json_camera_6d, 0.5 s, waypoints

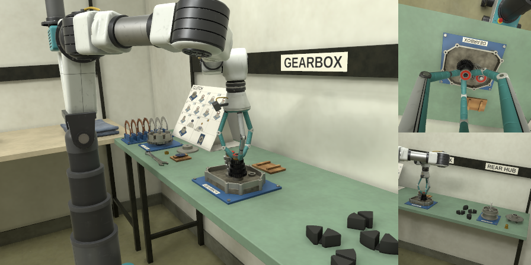R 125 73 1049, 7 97 23, -14 -22 97, 20, tips 0 -17 197, 16 13 198, -12 4 197. Base. Camera 416, -6 -97 -22
{"arm": {"position": [0.125, 0.073, 1.049], "rotation": [-0.988, 0.096, -0.124, -0.142, -0.216, 0.966], "gripper": 0.020, "thumb": [0.000, -0.017, 0.197], "index": [0.016, 0.013, 0.198], "middle": [-0.012, 0.004, 0.197]}, "base": [0.000, 0.000, 0.000]}

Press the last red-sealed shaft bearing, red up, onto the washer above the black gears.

{"arm": {"position": [0.122, 0.086, 1.051], "rotation": [-0.988, 0.088, -0.123, -0.140, -0.213, 0.967], "gripper": 0.060, "thumb": [0.000, 0.025, 0.177], "index": [-0.036, -0.021, 0.166], "middle": [0.038, -0.021, 0.165]}, "base": [0.000, 0.000, 0.000]}
